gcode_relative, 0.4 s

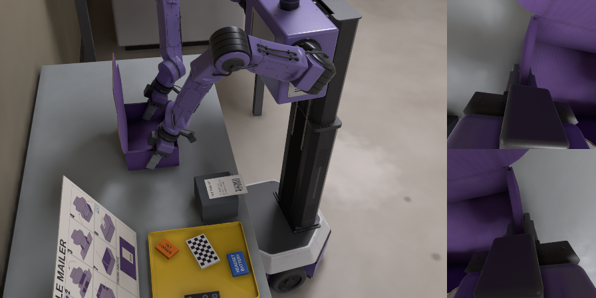R 496 -114 27, 47 -7 -88, -14 -99 1, 14. L 529 128 24, 46 -5 -88, -14 -99 -1, 13. Base. Camera 664 1268 1147, -23 -69 -68, -95 30 2

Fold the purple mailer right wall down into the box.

T1 G91 G1 X0.0 Y0.0 Z-0.3 A0.2 B0.2 C-0.4 S27.3
T2 G91 G1 X0.0 Y0.5 Z0.0 A0.2 B0.2 C-0.2 S28.2
